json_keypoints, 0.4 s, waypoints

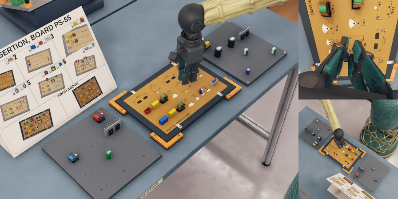R 681 -52 85, 0 1 -100, 97 -24 0, 12. Camera -68 724 1102, 53 -44 -72, -63 -77 0
{"arm": {"points": [680.8, -52.7, 205.2, 665.2, -48.2, 85.3, 695.8, -55.8, 85.2]}}

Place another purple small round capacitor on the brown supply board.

{"arm": {"points": [705.2, -120.0, 184.2, 695.6, -121.2, 64.2, 715.6, -119.9, 64.2]}}
